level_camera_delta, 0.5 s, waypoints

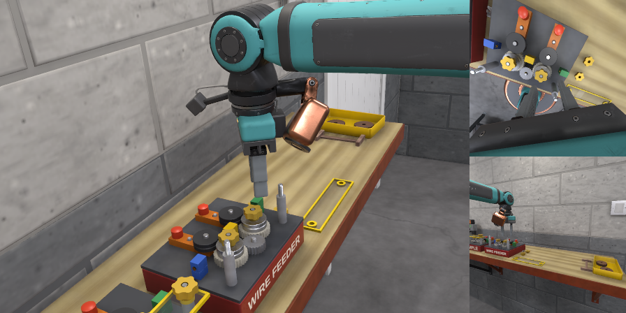R 8 332 614, 0 100 0, -8 0 100, 40. Camera 1350, -4 42 91, 100 9 0

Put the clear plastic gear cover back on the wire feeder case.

R593499595500438499521
